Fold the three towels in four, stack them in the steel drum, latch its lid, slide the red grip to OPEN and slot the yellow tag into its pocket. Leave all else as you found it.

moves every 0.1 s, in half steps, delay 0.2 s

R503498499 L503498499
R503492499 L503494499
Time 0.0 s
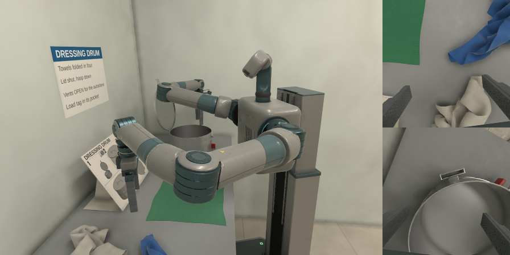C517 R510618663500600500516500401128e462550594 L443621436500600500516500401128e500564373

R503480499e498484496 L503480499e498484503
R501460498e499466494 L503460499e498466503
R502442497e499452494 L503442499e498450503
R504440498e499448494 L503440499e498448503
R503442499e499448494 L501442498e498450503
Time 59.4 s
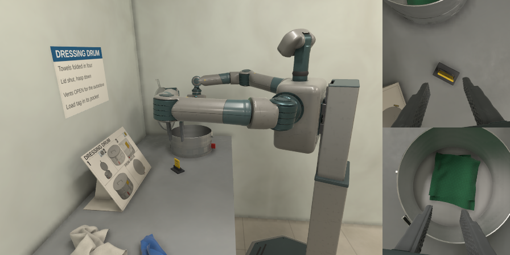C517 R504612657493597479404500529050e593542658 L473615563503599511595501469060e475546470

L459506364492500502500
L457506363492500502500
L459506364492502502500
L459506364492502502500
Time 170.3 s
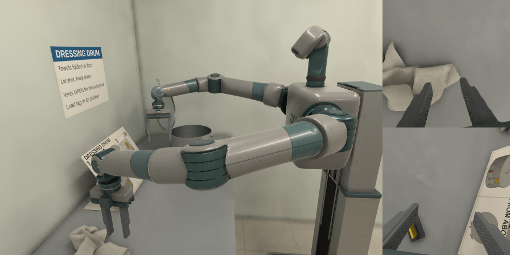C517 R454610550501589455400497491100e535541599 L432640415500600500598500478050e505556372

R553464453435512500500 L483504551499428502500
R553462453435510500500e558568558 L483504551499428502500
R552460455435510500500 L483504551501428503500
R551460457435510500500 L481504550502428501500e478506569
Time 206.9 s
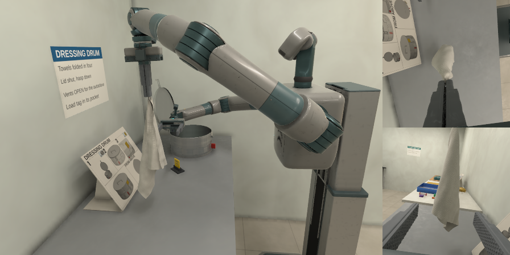C517 R465592532485503401401500515100e555579627 L457535475500600500599500486001e506493409

hold
hold
hold
hold
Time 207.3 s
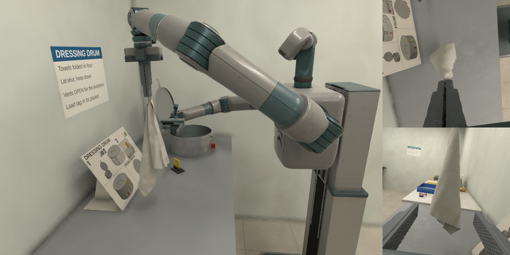C517 R465592532485503401401500515100e555579627 L457535475500600500599500486001e506493409

hold
hold
hold
hold
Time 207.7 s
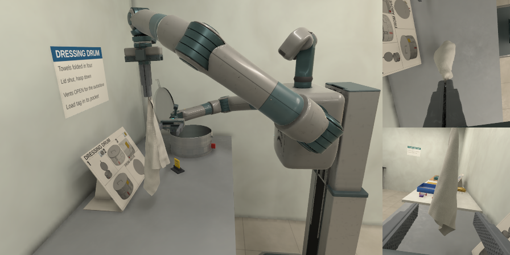C517 R465592532485503401401500515100e555579627 L457535475500600500599500486001e506493409

hold
hold
hold
hold
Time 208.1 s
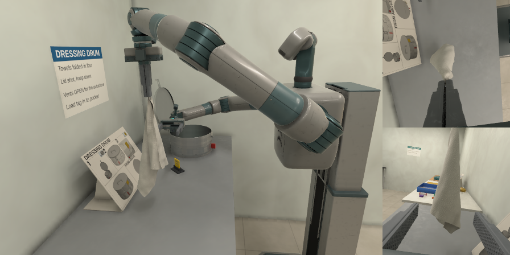C517 R465592532485503401401500515100e555579627 L457535475500600500599500486001e506493409

hold
hold
hold
hold
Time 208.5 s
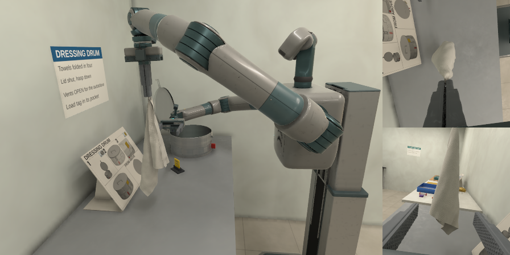C517 R465592532485503401401500515100e555579627 L457535475500600500599500486001e506493409

hold
hold
hold
hold
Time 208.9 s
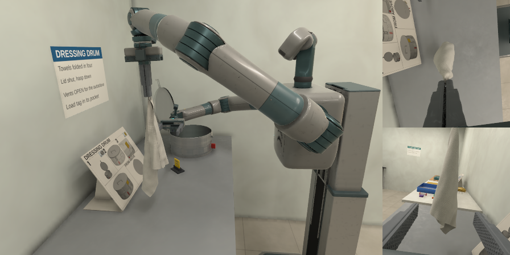C517 R465592532485503401401500515100e555579627 L457535475500600500599500486001e506493409

hold
hold
hold
hold
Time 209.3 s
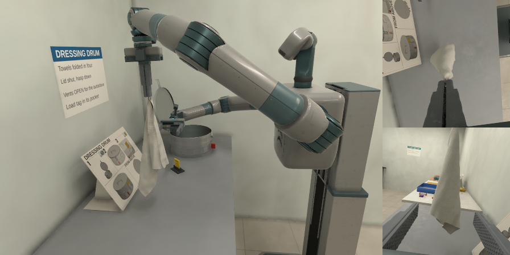C517 R465592532485503401401500515100e555579627 L457535475500600500599500486001e506493409

hold
hold
hold
hold
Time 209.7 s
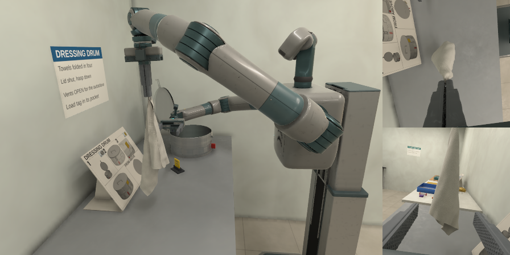C517 R465592532485503401401500515100e555579627 L457535475500600500599500486001e506493409

hold
hold
hold
hold
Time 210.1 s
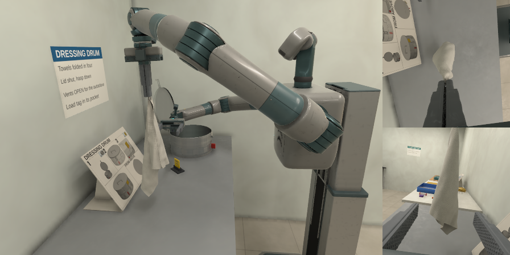C517 R465592532485503401401500515100e555579627 L457535475500600500599500486001e506493409

hold
hold
hold
hold
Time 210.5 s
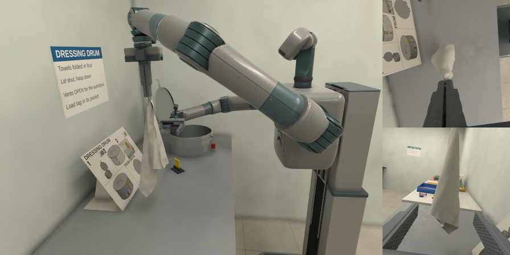C517 R465592532485503401401500515100e555579627 L457535475500600500599500486001e506493409

hold
hold
hold
hold
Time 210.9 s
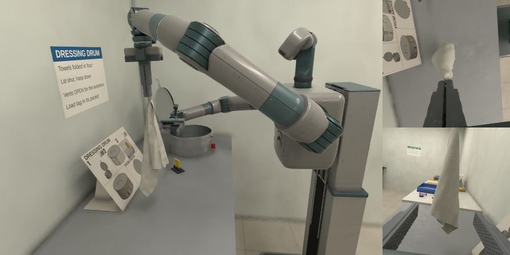C517 R465592532485503401401500515100e555579627 L457535475500600500599500486001e506493409

hold
hold
hold
hold
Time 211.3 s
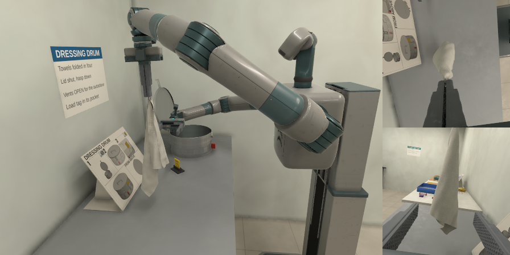C517 R465592532485503401401500515100e555579627 L457535475500600500599500486001e506493409

hold
hold
hold
hold
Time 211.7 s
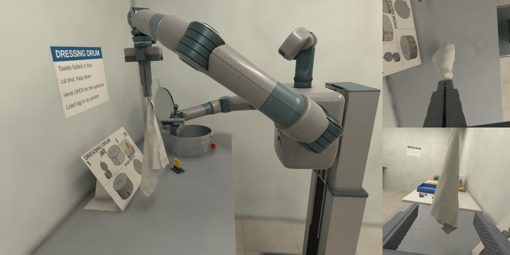C517 R465592532485503401401500515100e555579627 L457535475500600500599500486001e506493409

hold
hold
hold
R500506486500502500460 L504498498500478500500
R497514472500506500460 L504498498502456501500
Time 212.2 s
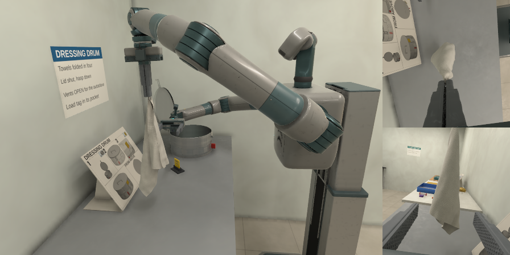C517 R465592532485503401401500515100e555579627 L457535475500600500599500486001e506493409

R495520461500508500468 L504498498502440501500
R495520458500510500500 L502498497502434501500
R493520459500510500500 L502498497500434500500e509486511
R495520458500510500500 L502498497500432500500
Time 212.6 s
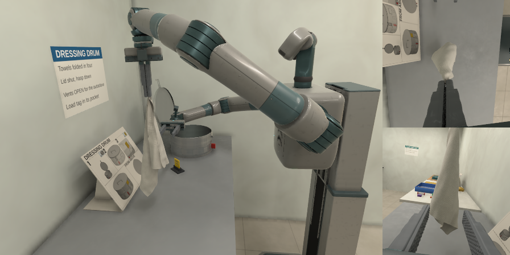C517 R464595528482503402402500518050e554581626 L457535475500600500600500510001e507492409

R493520459500510500500 L501498498500432500500
R495520458500510500500 L504498498500432500500
R492522458500510500500 L502498497500432500500
R492522458500510500500 L502498497500432500500
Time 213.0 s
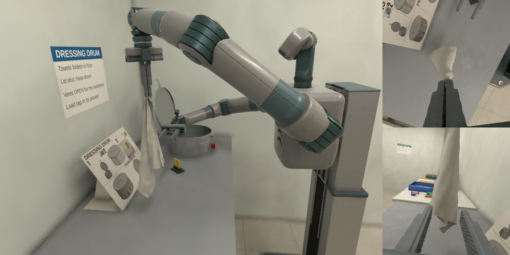C517 R463598522477503403403500523050e554584625 L457535475500600500590500543001e509489410

R493522459502510501500 L502498497500432500500
R495522458500510500500 L504498498502432501500
R495520458500510500500 L504498498501432503500
R493520459500510500500 L502498497499432502500e513486513
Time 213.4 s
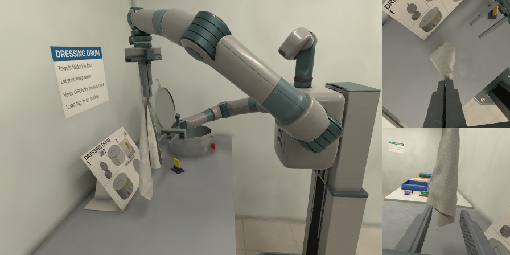C517 R461602515471503404404500529050e552588623 L457535475500600500563500578001e511487411

R495520461502510501500 L502498497500432500500
R495520461500510500500 L502498497500432500500
R494516462500508500500 L502498497502432501500
R493514464500508500500 L502498497500432500500
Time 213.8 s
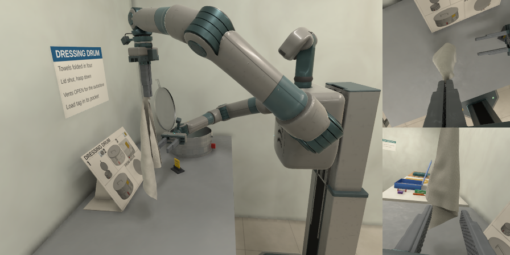C517 R459606508466503406406500534050e551592620 L457535475500600500528500596002e513484412

R493510464e479508481 L502498497500432500500
R492508466500504500500e477506480 L504498498500434500500
R491504467e477504480 L504498498500434500500
R489502469e480510479 L504498498502432501500
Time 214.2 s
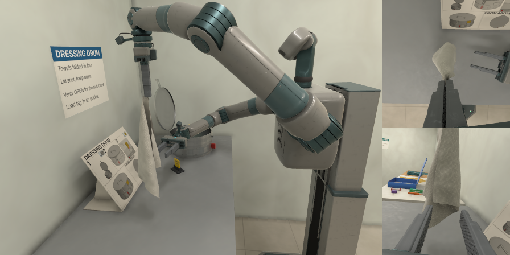C517 R458609503462503407407500538050e550595618 L457535475500600500494500600002e514483413

R489502469500502500500e478508478 L502498497500432500500
R491502470e479506481 L502498497500432500500
R491500470e479504481 L502498497500432500500
R491498470e477504480 L503500499500432500500e499500509
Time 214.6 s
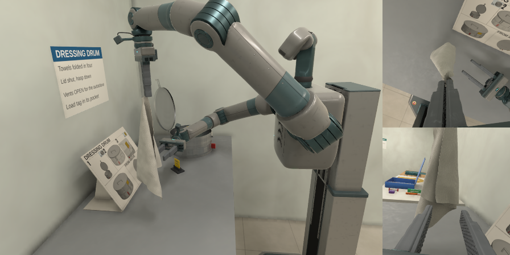C517 R456610497461503408408500539050e545596614 L457535475500600500452500588002e517480415

R491498470e478504478 L504498498500432500500
R490498472e478502478 L502498497500432500500
R491498470e478504478 L502498497500432500500e495506504
R490498472e480504479 L502498497502436501500
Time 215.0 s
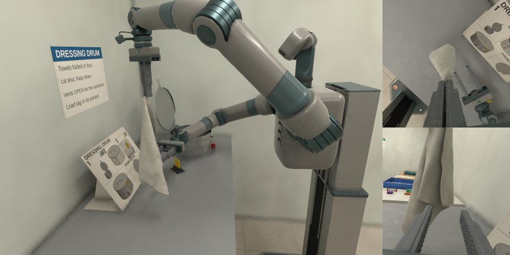C517 R454610493461503408408500539050e542596611 L457535475500600500422500562001e518478416

R493498481e486502486 L502498497502454501500
Re491500492
hold
hold
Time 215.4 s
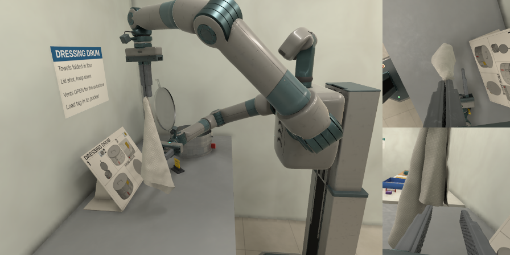C517 R452610489461503408408500539050e540596609 L457535475500600501406500533001e519478416

hold
hold
R502498497
hold
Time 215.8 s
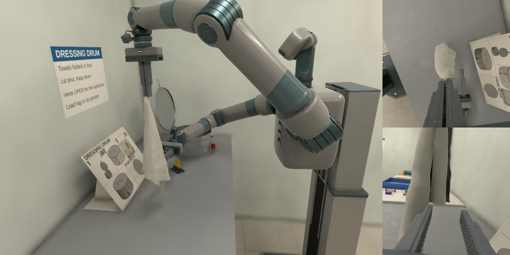C517 R452610489461503408408500539050e540596609 L457535475500600501405500532001e519478416

hold
hold
hold
hold
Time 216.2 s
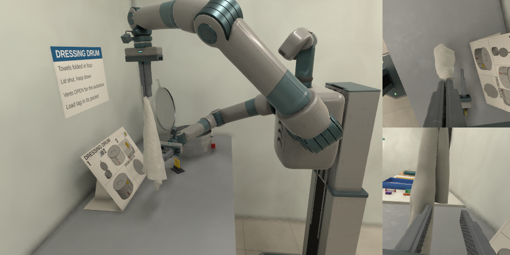C517 R452610488461503408408500539050e540596609 L457535475500600501405500532001e519478416

hold
hold
hold
hold
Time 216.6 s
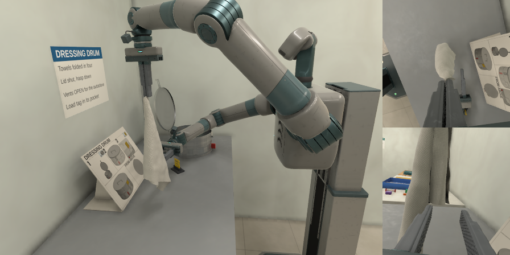C517 R452610488461503408408500539050e540596609 L457535475500600501405500532001e519478416

hold
hold
hold
hold
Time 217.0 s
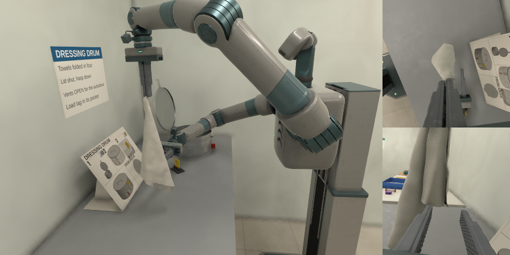C517 R452610488461503408408500539050e540596609 L457535475500600501405500532001e519478416

hold
hold
hold
hold
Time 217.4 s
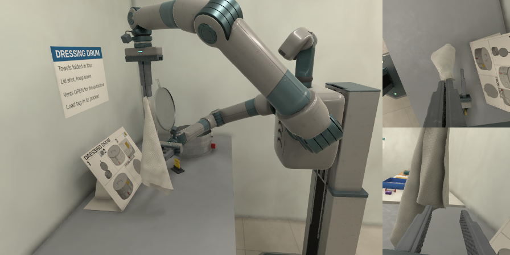C517 R452610488461503408408500539050e540596609 L457535475500600501405500532001e519478416

hold
hold
hold
hold
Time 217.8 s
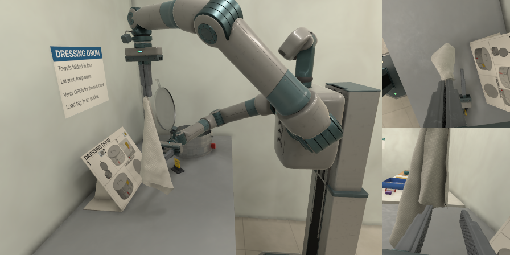C517 R452610488461503408408500539050e540596609 L457535475500600501405500532001e519478416

hold
hold
hold
hold
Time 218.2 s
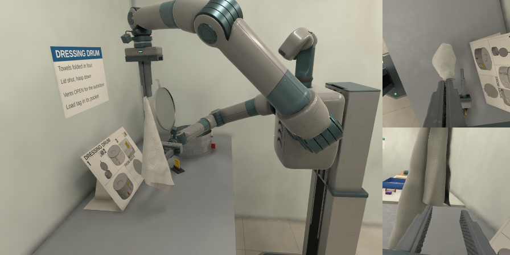C517 R452610488461503408408500539050e540596609 L457535475500600501405500532001e519478416

hold
hold
hold
hold
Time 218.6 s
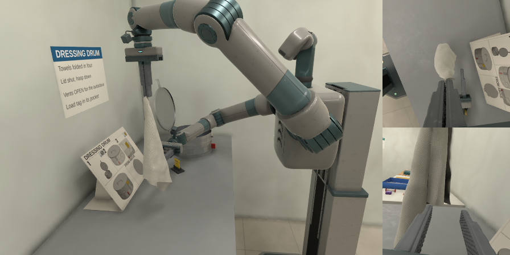C517 R452610488461503408408500539050e540596609 L457535475500600501405500532001e519478416

hold
hold
hold
hold
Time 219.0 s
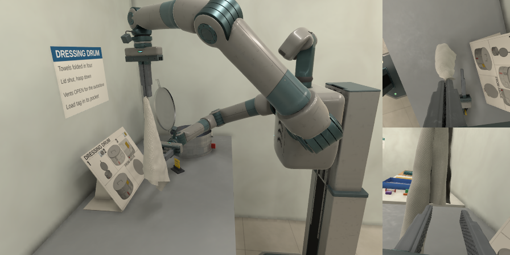C517 R452610488461503408408500539050e540596609 L457535475500600501405500532001e519478416

hold
hold
hold
hold
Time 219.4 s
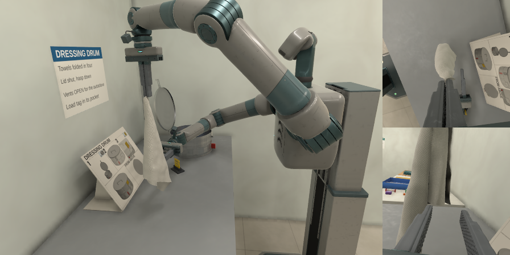C517 R452610488461503408408500539050e540596609 L457535475500600501405500532001e519478416

hold
hold
hold
hold
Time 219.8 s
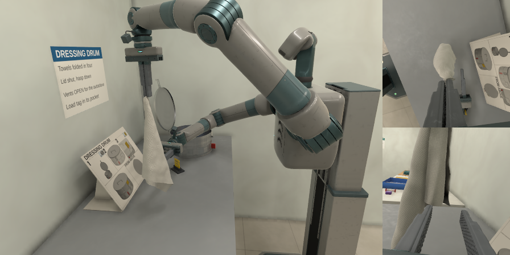C517 R452610488461503408408500539050e540596609 L457535475500600501405500532001e519478416

hold
hold
hold
hold
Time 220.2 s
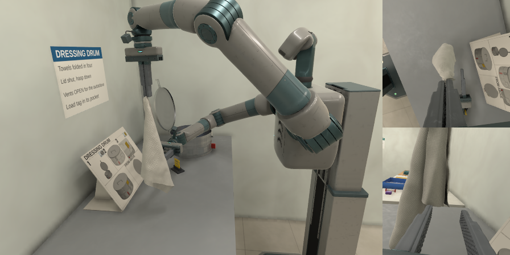C517 R452610488461503408408500539050e540596609 L457535475500600501405500532001e519478416

hold
hold
hold
hold
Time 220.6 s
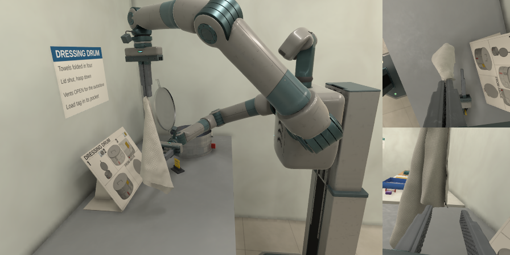C517 R452610488461503408408500539050e540596609 L457535475500600501405500532001e519478416

R498492496503506499488
R494486494506512499500
R493480493507516497500
R492482490507518497500 L504498498
R485484473
R476492453
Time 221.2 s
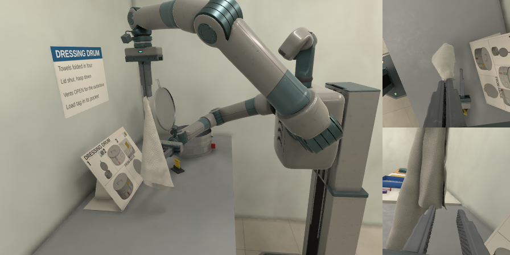C517 R451608488456505410410500544038e539594610 L457535475500600501405500532001e519478416

R469494438
R467498437
R478500454
hold
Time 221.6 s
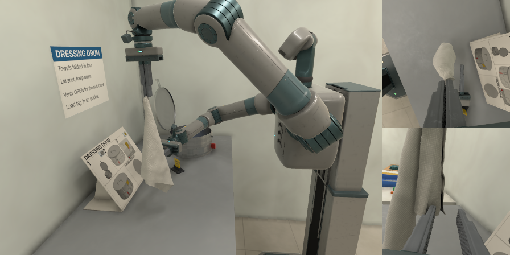C517 R447607481452507413413500549038e532592604 L457535475500600500405500532001e519478416

hold
hold
hold
hold
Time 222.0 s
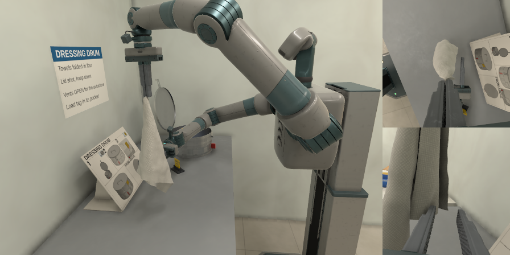C517 R445607476451507413413500549038e530592601 L457535475500600501405500532001e519478416

hold
hold
R500498500
hold
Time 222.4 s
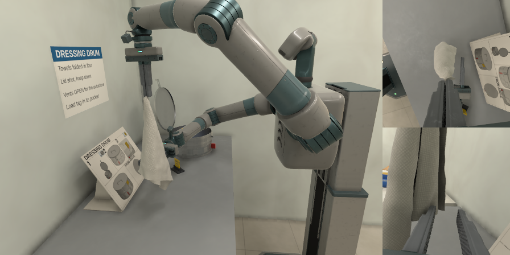C517 R444607476451507413413500549038e530592601 L457535475500600501405500532001e519478416

hold
hold
hold
hold
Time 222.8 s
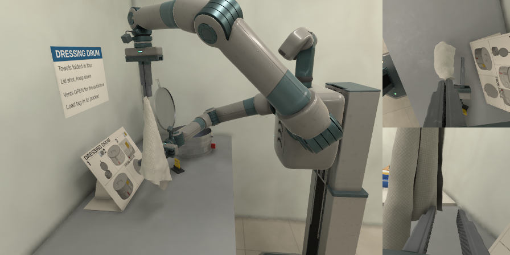C517 R444607476451507413413500549038e530592601 L457535475500600501405500532001e519478416

hold
hold
hold
hold
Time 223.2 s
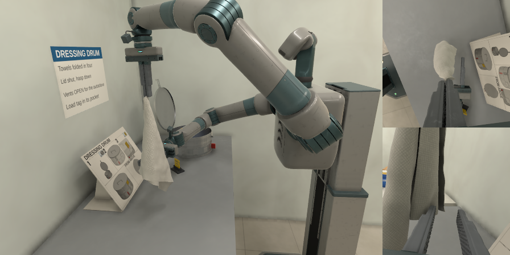C517 R444607476451507413413500549038e530592601 L457535475500600501405500532001e519478416

hold
hold
hold
hold
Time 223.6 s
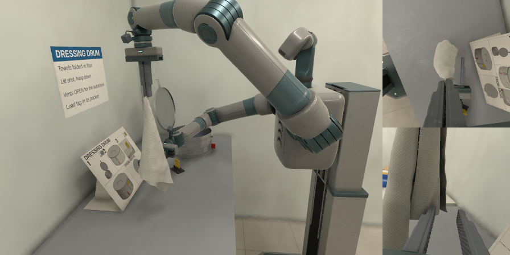C517 R444607476451507413413500549038e530592601 L457535475500600501405500532001e519478416

hold
hold
hold
hold
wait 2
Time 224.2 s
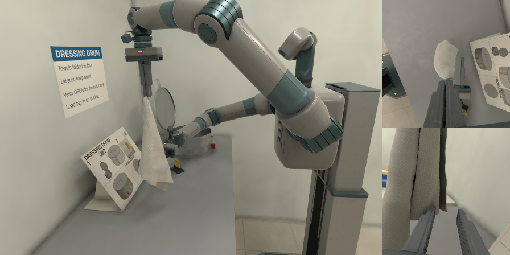C517 R444607476451507413413500549038e530592601 L457535475500600501405500532001e519478416

hold
hold
hold
hold
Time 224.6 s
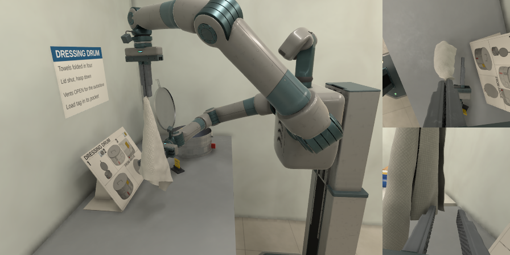C517 R444607476451507413413500549038e530592601 L457535475500600501405500532001e519478416

hold
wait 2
R509504511503498499500
R518508524504494498500
R523514534507490497500
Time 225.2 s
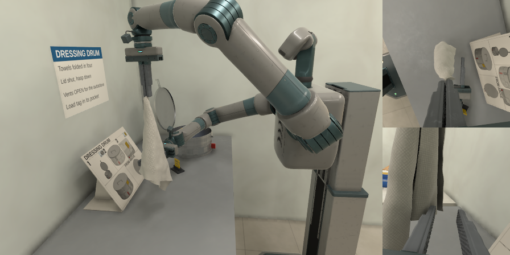C517 R444607476451507413413500549038e530592601 L457535475500600501405500532001e519478416

R523518534508488496492
R517532526511484495500
R509542511511480495500
R499540487511482495500
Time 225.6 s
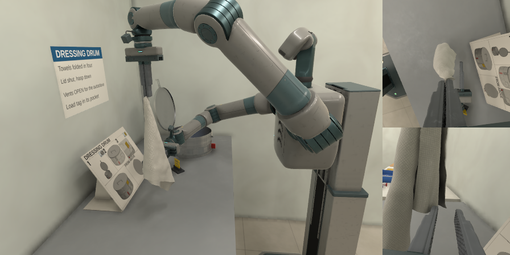C517 R448610482457512410410500543030e532587606 L457535475500600501405500532001e519478416

R492530468507486497500
R492516468
R496506481503498499500
hold
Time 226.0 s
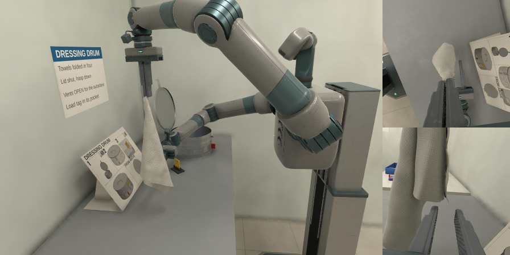C517 R447616479466517408406500535030e528586601 L457535475500600501405500532001e519478416

hold
hold
hold
hold
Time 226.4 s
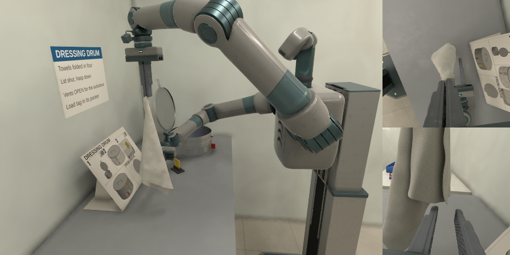C517 R447617479466517408406500535030e527585601 L457535475500600501405500532001e519478416

hold
hold
hold
hold
